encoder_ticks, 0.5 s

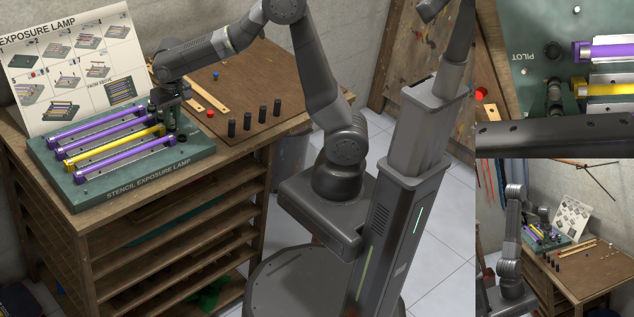R joints -45 35 86 0 60 44, 454 299 68, 0 0 -100, -1 100 0, 19. Torso joints 354. Base. Camera -714 1057 1135, 57 -50 -65, -62 -78 5
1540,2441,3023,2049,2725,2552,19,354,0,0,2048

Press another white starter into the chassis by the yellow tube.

1540,2441,3023,2049,2726,2552,29,354,0,0,2048
